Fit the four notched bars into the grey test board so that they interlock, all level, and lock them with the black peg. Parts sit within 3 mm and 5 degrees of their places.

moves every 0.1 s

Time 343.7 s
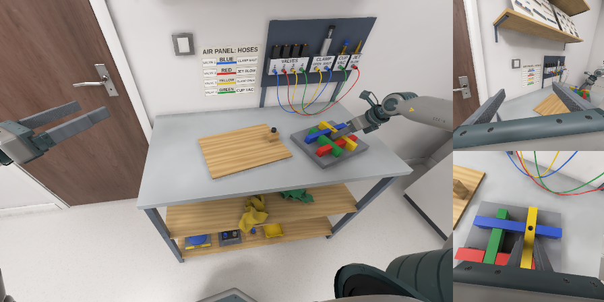C545 R623635409480588544590499543023e652553298 L416561349550507586586482452128e374629249

hold
R499498499500500500500
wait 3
R499498498500500500515
hold
hold
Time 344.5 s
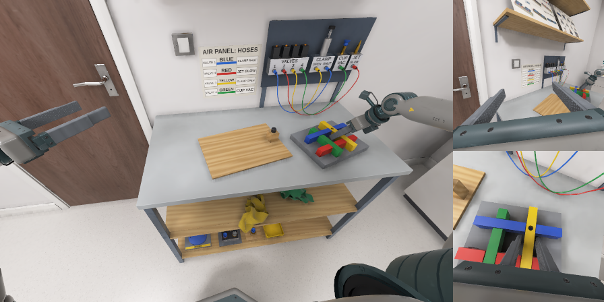C545 R623635409480588544590500543038e652553298 L416561349550507586586482452128e374629249

R500498499
R500495499
R500483498
R498469498
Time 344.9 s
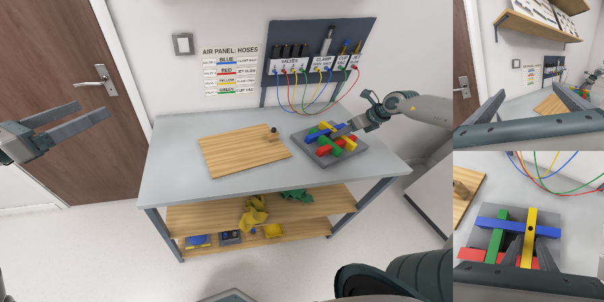C545 R623633408480587544590500543038e652553298 L416561349550507586586482452128e374629249

R493453498499501500500
R485447499499503500500
R470451500499506500500
R456461501499509500503
